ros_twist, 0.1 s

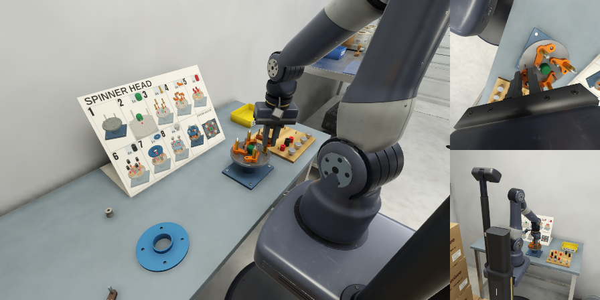R 296 -96 934, 4 -1 -100, 70 71 2, 15. Base. Camera 43 424 1314, 51 -62 -60, -76 -65 3

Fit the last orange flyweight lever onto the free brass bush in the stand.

twist: {linear: {x: -0.002, y: 0.014, z: -0.116}, angular: {x: 0.03, y: 0.09, z: 0.01}}
gripper: {position: 0.000}
cmd_vel: {linear: {x: 0.000, y: 0.000}, angular: {z: 0.00}}
